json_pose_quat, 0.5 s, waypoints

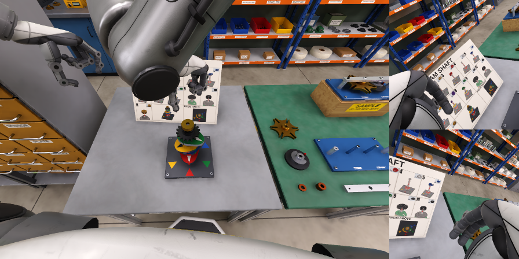R 434 62 344, 1 0 -100, 81 -58 0, 69, tips 12 8 134, 26 93 135, 7 93 135, -11 44 71. L 459 335 368, -11 -20 -97, -89 46 0, 34, tips 14 -16 125, 16 -86 126, 7 -47 80, -11 -44 71. Base. Head 6 53. Camera 127 10 616, 60 6 -80, 10 -100 0
{"right": {"position": [0.434, 0.062, 0.344], "rotation": [0.000, -0.890, -0.456, -0.003], "gripper": 0.069, "thumb": [0.012, 0.008, 0.134], "index": [0.026, 0.093, 0.135], "middle": [0.007, 0.093, 0.135], "ring": [-0.011, 0.044, 0.071]}, "left": {"position": [0.459, 0.335, 0.368], "rotation": [0.099, 0.516, -0.849, 0.058], "gripper": 0.034, "thumb": [0.014, -0.016, 0.125], "index": [0.016, -0.086, 0.126], "middle": [0.007, -0.047, 0.080], "ring": [-0.011, -0.044, 0.071]}, "base": [0.000, 0.000, 0.000], "head": [0.097, 0.926]}

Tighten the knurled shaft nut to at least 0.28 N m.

{"done": true}
